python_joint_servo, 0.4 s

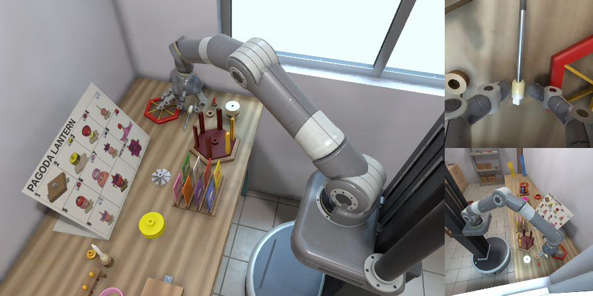R joints 16 53 -16 69 -2 68 -65, 690 -287 24, 3 1 -100, 98 22 3, 20, tips 0 -23 175, 30 122 160, 0 20 177, -30 122 160. Torso joints 680. Base. Camera 190 511 970, 25 -55 -79, -92 -38 -2
arm.servo_j([0.277, 0.926, -0.279, 1.213, -0.039, 1.190, -1.142])
arm.gripper.move(0.020)
arm.move_thumb(0.000, -0.023, 0.175)
arm.move_index(0.030, 0.122, 0.160)
arm.move_middle(0.000, 0.020, 0.177)
arm.move_ring(-0.030, 0.122, 0.160)
torso.move(0.680)
base.move(0.000, 0.000, 0.000)

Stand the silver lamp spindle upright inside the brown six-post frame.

arm.gripper.move(0.000)
arm.move_thumb(0.000, -0.014, 0.172)
arm.move_index(0.030, 0.113, 0.166)
arm.move_middle(0.000, 0.005, 0.172)
arm.move_ring(-0.030, 0.113, 0.166)
